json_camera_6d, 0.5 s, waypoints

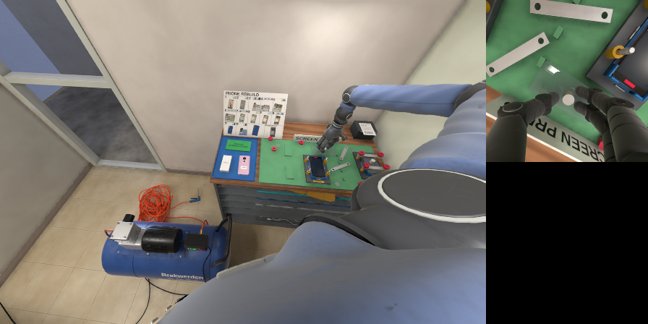R 515 -90 1120, 0 61 79, -91 33 -25, 26, tips 0 -25 176, 15 24 178, -15 24 178. Base. Head -28 52. Camera 879, 0 -61 -79
{"arm": {"position": [0.515, -0.090, 1.120], "rotation": [0.414, 0.719, -0.558, -0.910, 0.330, -0.250], "gripper": 0.026, "thumb": [0.000, -0.025, 0.176], "index": [0.015, 0.024, 0.178], "middle": [-0.015, 0.024, 0.178]}, "base": [0.000, 0.000, 0.000], "head": [-0.488, 0.907]}

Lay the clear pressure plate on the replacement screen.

{"arm": {"position": [0.515, -0.090, 1.120], "rotation": [0.414, 0.719, -0.558, -0.910, 0.331, -0.250], "gripper": 0.009, "thumb": [0.000, -0.016, 0.176], "index": [0.015, 0.015, 0.178], "middle": [-0.015, 0.015, 0.178]}, "base": [0.000, 0.000, 0.000], "head": [-0.487, 0.907]}
